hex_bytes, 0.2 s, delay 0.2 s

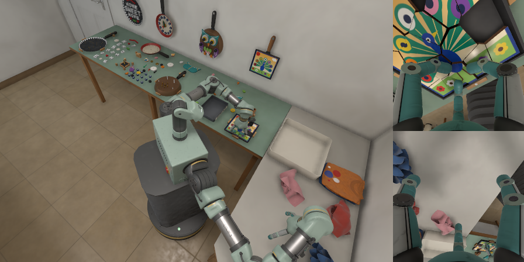R 448 924 148, 0 100 0, -68 0 73, 142, tips 0 -82 147, 71 41 147, -71 41 147. L 359 1115 837, -2 100 2, 67 3 -74, 31, tips 0 24 132, 20 -10 132, -21 -12 132. Base. Camera 1128, 4 80 60, 100 -5 0

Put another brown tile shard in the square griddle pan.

800800800800800800000800800800800800800800800800800800800800800800B8B8008228008247E68027ED7F3801800800800
